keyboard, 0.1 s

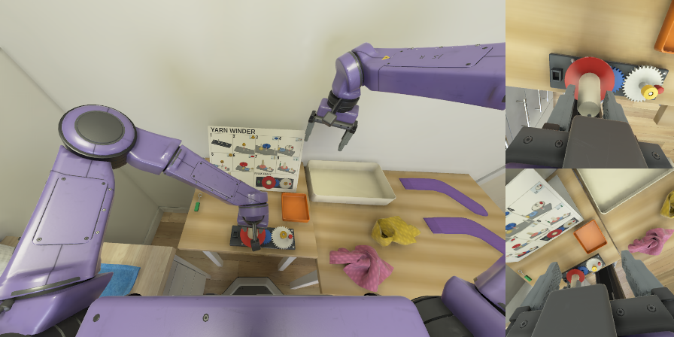R 224 364 395, 0 100 0, 91 0 -42, 94. L 1 618 208, 0 100 3, 99 1 -11, 45. Base. Head 0 52. Camera 727, 0 79 62, 100 0 0

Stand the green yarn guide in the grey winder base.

L> a1 r16 w5 i1 q5
